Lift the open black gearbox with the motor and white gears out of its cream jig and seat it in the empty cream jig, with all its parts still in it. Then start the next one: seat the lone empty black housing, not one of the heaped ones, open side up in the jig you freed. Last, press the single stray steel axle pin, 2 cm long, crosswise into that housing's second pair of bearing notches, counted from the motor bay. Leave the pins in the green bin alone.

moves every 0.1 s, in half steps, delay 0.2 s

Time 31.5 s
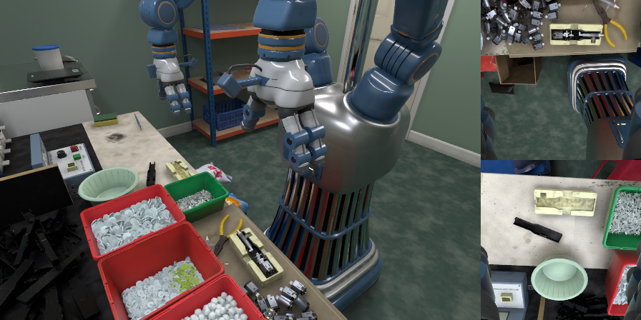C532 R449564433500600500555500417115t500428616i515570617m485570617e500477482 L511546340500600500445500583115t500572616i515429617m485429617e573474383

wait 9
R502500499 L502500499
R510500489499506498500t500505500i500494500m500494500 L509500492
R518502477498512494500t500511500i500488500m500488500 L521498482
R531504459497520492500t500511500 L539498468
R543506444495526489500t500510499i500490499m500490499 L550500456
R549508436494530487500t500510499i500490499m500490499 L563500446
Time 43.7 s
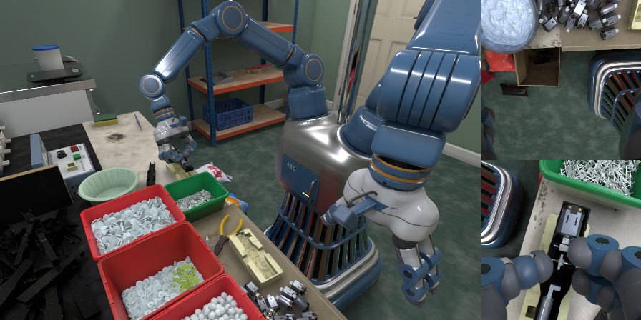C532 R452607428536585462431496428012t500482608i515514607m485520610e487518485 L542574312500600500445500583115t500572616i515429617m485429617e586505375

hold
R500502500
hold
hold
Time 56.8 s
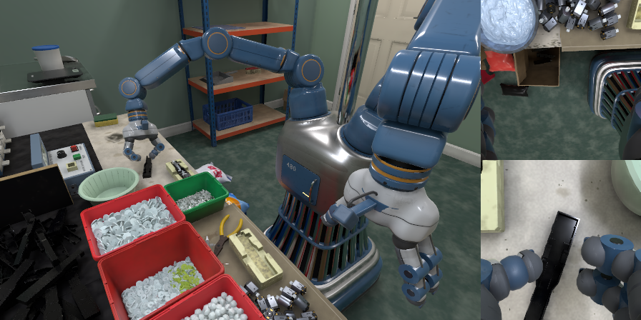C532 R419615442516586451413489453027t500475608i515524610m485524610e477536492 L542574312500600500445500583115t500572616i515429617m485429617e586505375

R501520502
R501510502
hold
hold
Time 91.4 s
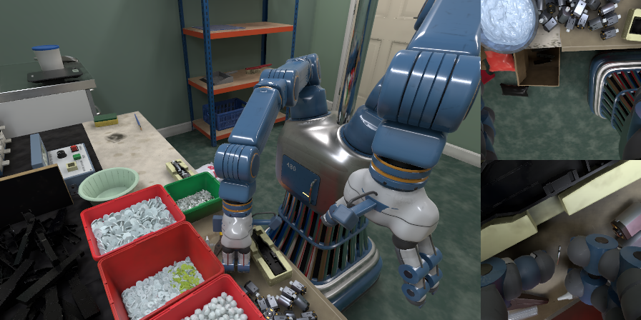C532 R495621345499597477496477403008t500484608i515514609m485514609e523554428 L542574312500600500445500583115t500572616i515429617m485429617e586505375

hold
R500498500
hold
hold
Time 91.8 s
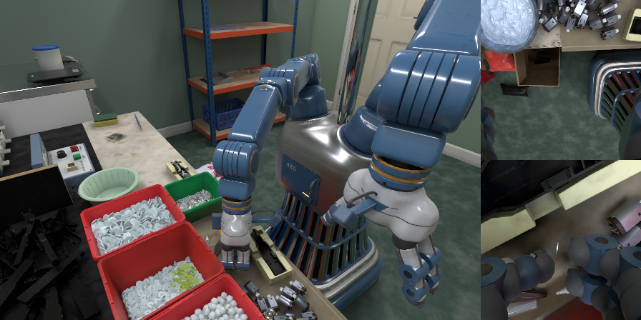C532 R495619345499597477496477403008t500484608i515514609m485514609e523553428 L542574312500600500445500583115t500572616i515429617m485429617e586505375

R500510500500498500500
R500518500500496500500
R500520500
R500514500
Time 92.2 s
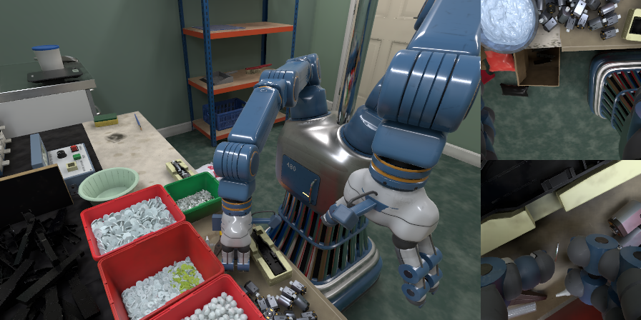C532 R495621345499597477497477403008t500484608i515514609m485514609e523554428 L542574312500600500445500583115t500572616i515429617m485429617e586505375

R501512502
hold
hold
R500508500t500498503
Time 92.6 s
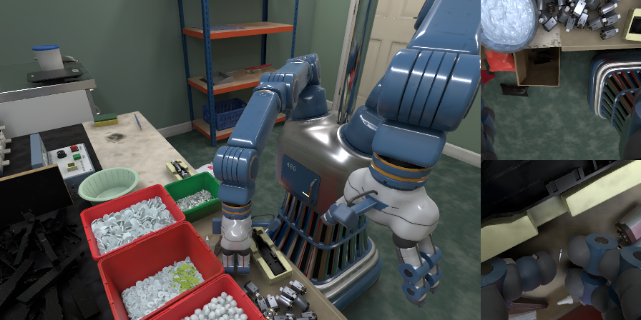C532 R495623345499597477497477403006t500485606i515514609m485514609e523556428 L542574312500600500445500583115t500572616i515429617m485429617e586505375

Rt500500503i500496502m500496502
Rt500503502i500494502m500494502
Ri500493502m500493502
Rt500503502i500494500m500494500
Rt500503501i500495499m500495499
Rt500500499i500499499m500498499
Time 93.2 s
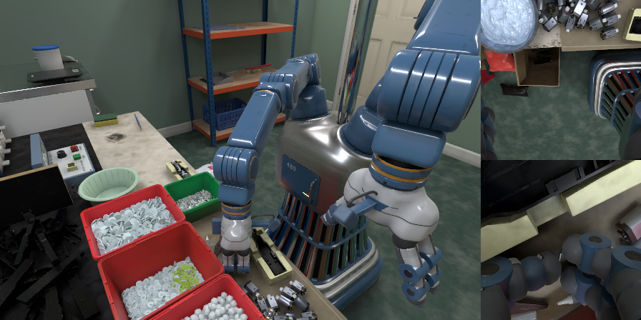C532 R495623345499597477497477403000t500489607i515510612m485510612e523556428 L542574312500600500445500583115t500572616i515429617m485429617e586505375

Rt500502498i500497498m500497498
Rt500502498i500497498m500497498
hold
hold
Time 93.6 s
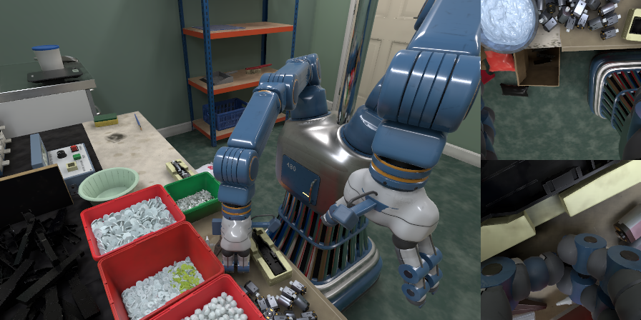C532 R495623344499597477497477403000t500491606i515507610m485507611e523556428 L542574312500600500445500583115t500572616i515429617m485429617e586505375

R501500502
R499496503
R501490502
R501484502
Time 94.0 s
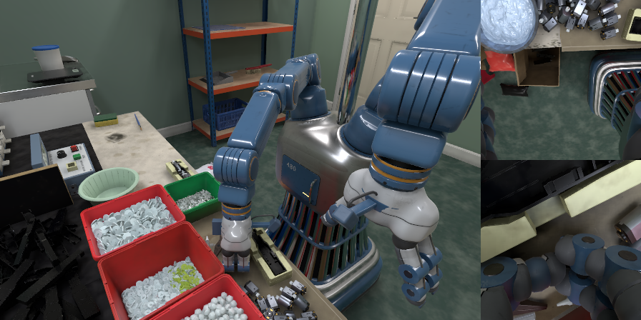C532 R495623345499597477497477403000t500492606i515505610m485505610e523556428 L542574312500600500445500583115t500572616i515429617m485429617e586505375

R501480502t500502500
R500480500
R500480500
R500478500
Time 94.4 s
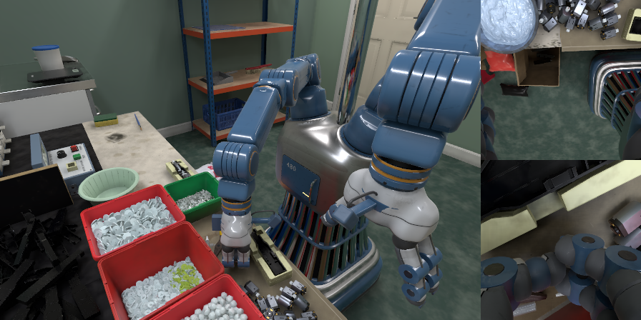C532 R495619345499597477497477403000t500492606i515505610m485505610e523554428 L542574312500600500445500583115t500572616i515429617m485429617e586505375

R500478500
R501480502
R501486502
hold
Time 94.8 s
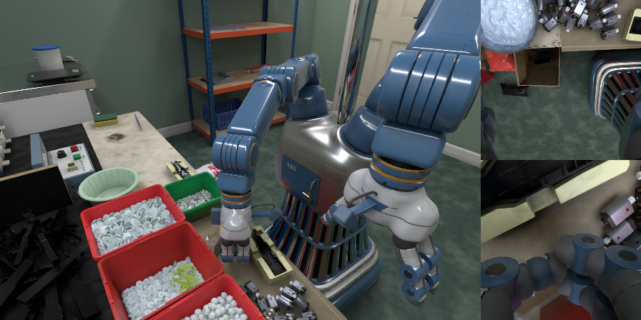C532 R495615345499597477497477403000t500493606i515505610m485505610e523552429 L542574312500600500445500583115t500572616i515429617m485429617e586505375

R502500499
hold
R500500500
hold
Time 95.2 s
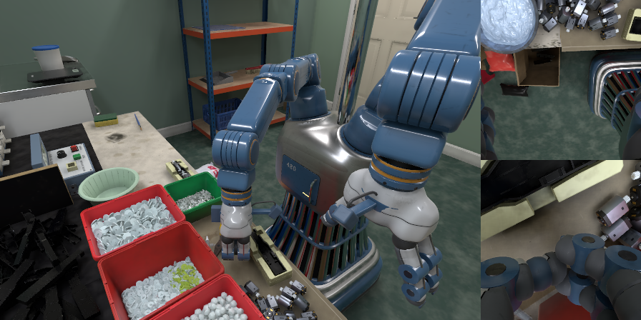C532 R495614345499597477497477403000t500493606i515505610m485505610e523551429 L542574312500600500445500583115t500572616i515429617m485429617e586505375

R501498502500498500500
R506492501500494500500
R514486503503490501500
R527488504506482501500
R537494505506472501500
